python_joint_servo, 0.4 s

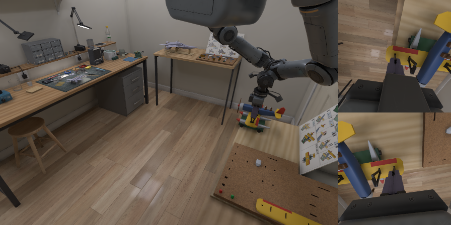R joints 38 12 -79 71 -65 -45 11, 361 -27 968, 0 0 -100, -85 -53 0, 4. L joints 38 -7 -17 27 -12 -65 -30, 567 97 968, -1 0 -100, -85 -52 1, 4. Torso joints 758. Base. Camera -459 -547 1534, 41 73 -55, 87 -48 1
right.servo_j([0.665, 0.215, -1.384, 1.234, -1.127, -0.786, 0.186])
right.gripper.move(0.004)
left.servo_j([0.662, -0.126, -0.292, 0.473, -0.214, -1.139, -0.519])
left.gripper.move(0.004)
torso.move(0.758)
base.move(0.000, 0.000, 0.000)

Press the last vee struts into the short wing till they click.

right.servo_j([0.664, 0.222, -1.383, 1.248, -1.133, -0.790, 0.192])
right.gripper.move(0.000)
left.servo_j([0.633, -0.116, -0.292, 0.530, -0.224, -1.164, -0.506])
left.gripper.move(0.000)
torso.move(0.756)
